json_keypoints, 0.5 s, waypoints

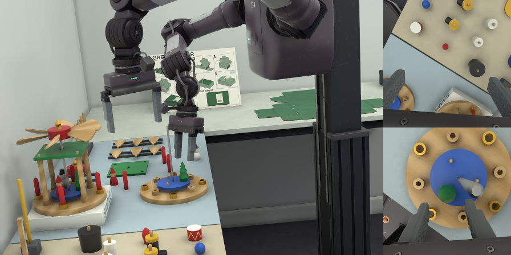R 354 -79 108, 17 15 -97, 56 -83 -3, 46. L 505 270 321, 0 0 -100, 93 36 0, 110. Base. Camera 557 1578 649, -13 -96 -26, -98 16 -9
{"right": {"points": [333.6, -97.4, 225.2, 335.6, -51.3, 109.5, 372.6, -106.5, 107.3]}, "left": {"points": [504.3, 270.6, 440.6, 565.2, 293.8, 320.7, 443.9, 246.8, 320.5]}, "base": [0.0, 0.0, 0.000]}

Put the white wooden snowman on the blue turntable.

{"right": {"points": [334.6, -180.3, 261.4, 319.7, -132.9, 147.7, 338.8, -192.7, 138.0]}, "left": {"points": [504.1, 269.9, 440.8, 565.0, 293.2, 320.9, 443.7, 246.2, 320.7]}}
